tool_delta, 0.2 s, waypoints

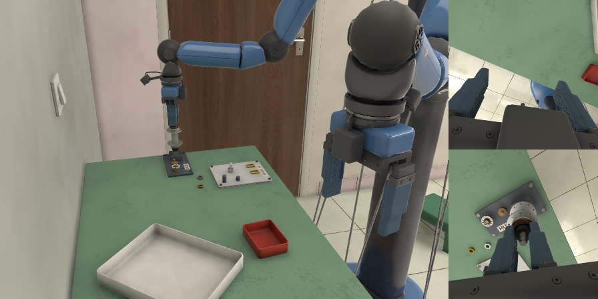R -167 485 1286, 0 100 0, 7 0 100, 21. L 180 304 484, 0 100 0, -48 0 88, 94. Base. Camera 631, 0 42 91, 100 0 0

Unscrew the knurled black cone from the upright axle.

R500500500500500500510 L500500500 B500500500
